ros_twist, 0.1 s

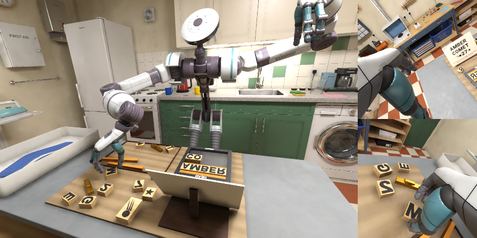R 799 -267 880, 2 -2 -100, 64 -77 2, 53, tips 21 21 153, 30 94 155, 6 95 154. L 535 451 1347, 0 0 -100, -100 0 0, 119, tips 21 14 152, 30 -130 154, 6 -130 154. Base. Camera 1287 231 1288, -90 -31 -32, -31 95 -5

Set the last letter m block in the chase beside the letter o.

right_twist: {linear: {x: 0.000, y: -0.001, z: -0.063}, angular: {x: 0.00, y: 0.00, z: 0.00}}
right_gripper: {position: 0.043}
right_thumb: {thumb_x: 0.000, thumb_y: 0.017, thumb_z: 0.000}
right_index: {index_x: 0.000, index_y: -0.017, index_z: 0.000}
right_middle: {middle_x: 0.000, middle_y: -0.015, middle_z: 0.000}
left_twist: {linear: {x: 0.000, y: 0.000, z: 0.000}, angular: {x: 0.00, y: 0.00, z: 0.00}}
left_gripper: {position: 0.119}
left_thumb: {thumb_x: 0.000, thumb_y: 0.000, thumb_z: 0.000}
left_index: {index_x: 0.000, index_y: 0.000, index_z: 0.000}
left_middle: {middle_x: 0.000, middle_y: 0.000, middle_z: 0.000}
cmd_vel: {linear: {x: 0.000, y: 0.000}, angular: {z: 0.00}}
